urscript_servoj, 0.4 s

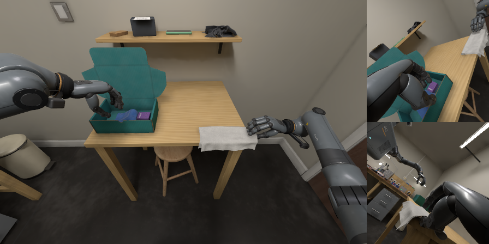R joints 32 46 0 55 134 -106 -85, 551 -305 804, 0 82 -57, -1 57 82, 22, tips 17 23 124, 25 61 125, 6 61 125, -14 60 121. L joints 133 114 -125 136 96 -39 12, 512 242 967, 18 -12 -98, -81 55 -21, 29, tips 17 -24 123, 26 -70 125, 6 -69 125, -15 -69 121. Torso joints 489. Base. Head 0 42. Camera 134 0 1251, 74 0 -67, 0 -100 0
servoj([0.5542, 0.8046, 0.0015, 0.9518, 2.3443, -1.8455, -1.4847]) # right
rq_move(198) # right
set_thumb([0.017, 0.023, 0.124]) # right
set_index([0.025, 0.061, 0.125]) # right
set_middle([0.006, 0.061, 0.125]) # right
set_ring([-0.014, 0.060, 0.121]) # right
servoj([2.3191, 1.9962, -2.1783, 2.3776, 1.6791, -0.6767, 0.2016]) # left
rq_move(178) # left
set_thumb([0.017, -0.024, 0.123]) # left
set_index([0.026, -0.070, 0.125]) # left
set_middle([0.006, -0.069, 0.125]) # left
set_ring([-0.015, -0.069, 0.121]) # left
set_torso([0.489])
set_base([0.000, 0.000, 0.0000])
set_head([0.0002, 0.7335])

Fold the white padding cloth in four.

servoj([0.5633, 0.8006, 0.0005, 0.9263, 2.3352, -1.8584, -1.4974]) # right
rq_move(222) # right
set_index([0.023, 0.050, 0.125]) # right
set_middle([0.006, 0.051, 0.125]) # right
set_ring([-0.014, 0.052, 0.121]) # right
set_thumb([0.017, -0.023, 0.123]) # left
set_ring([-0.014, -0.069, 0.121]) # left
set_base([0.000, 0.000, -0.0002])
set_head([-0.0016, 0.7333])
